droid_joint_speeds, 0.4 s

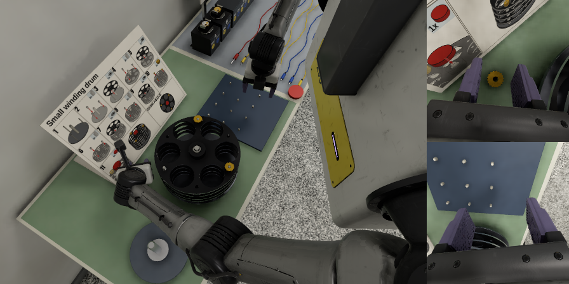R joints -34 69 -35 135 20 -67 -13, 113 -342 163, -1 -5 -100, -97 24 0, 72. L joints 27 -8 -42 43 54 -43 114, 491 -118 49, 14 -65 -74, -98 -21 0, 42. Torso joints 563. Base. Camera 243 225 880, 1 -46 -89, -100 -1 -1

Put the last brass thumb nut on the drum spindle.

[0.00, 0.00, 0.00, 0.00, 0.00, 0.00, 0.00, 0.23, 0.09, -0.12, 0.09, -0.41, 0.20, 0.14, -0.37, 0.55, 0.000, 0.000, 0.000, 0.000]
